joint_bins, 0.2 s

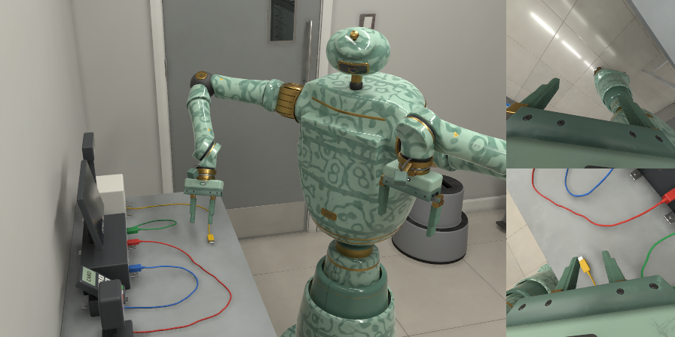R joints 113 67 -132 126 -129 43 -161, 447 -248 75, 38 32 -87, 64 -77 0, 43. L joints 138 79 -103 125 162 -135 99, 347 358 304, 0 0 -100, 0 -100 0, 110. Torso joints 311. Camera 1269 851 886, -62 -66 -42, -73 68 1

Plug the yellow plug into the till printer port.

132 132 122 132 143 122 100 99 128 128 128 128 128 128 128 255 128
